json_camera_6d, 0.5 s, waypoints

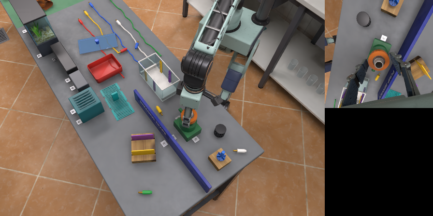R 97 22 956, 1 50 87, -32 82 -47, 67. Base. Camera 963, -1 -50 -86
{"arm": {"position": [0.097, 0.022, 0.956], "rotation": [0.946, 0.279, -0.167, -0.325, 0.822, -0.469], "gripper": 0.067}, "base": [0.000, 0.000, 0.000]}

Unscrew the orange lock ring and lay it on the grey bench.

{"arm": {"position": [0.097, 0.022, 0.956], "rotation": [0.945, 0.280, -0.168, -0.327, 0.821, -0.468], "gripper": 0.046}, "base": [0.000, 0.000, 0.000]}
